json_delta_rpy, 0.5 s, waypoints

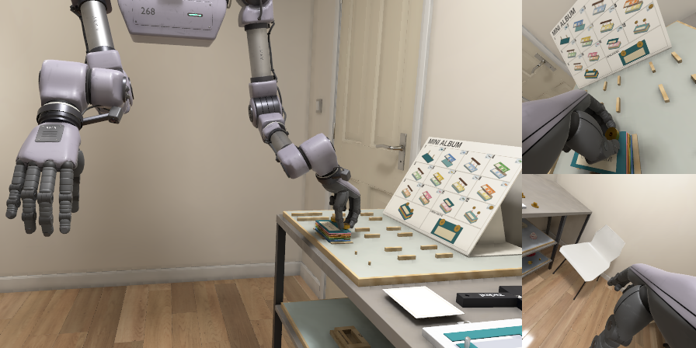R 607 -172 991, 0 0 -100, 100 0 0, 96, tips 15 -12 123, 26 105 124, 5 106 125, -16 106 122, -40 102 103. L 270 441 863, -1 -1 -100, 45 -89 0, 16, tips 15 -32 124, 22 -65 125, 5 -62 125, -11 -40 62, -27 -38 56. Base. Camera 1258 -31 1154, -96 23 -15, 23 97 3

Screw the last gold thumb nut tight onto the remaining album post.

{"right": {"position": {"x": 0.0, "y": -0.2, "z": 0.0}}, "left": {"position": {"x": 0.5, "y": -1.2, "z": -0.3}, "rotation": {"roll": 0.2, "pitch": -0.6, "yaw": -67.9}, "grip": 0.01, "thumb": {"thumb_x": 1.4, "thumb_y": -14.4, "thumb_z": -4.6}, "index": {"index_x": -0.9, "index_y": 9.3, "index_z": -2.2}, "middle": {"middle_x": 0.0, "middle_y": 7.5, "middle_z": -2.9}, "ring": {"ring_x": 0.0, "ring_y": -1.1, "ring_z": -4.3}, "little": {"little_x": 0.0, "little_y": -1.1, "little_z": -3.3}}, "base": {"forward": 0.1, "left": -0.1, "turn_left": 0.0}}
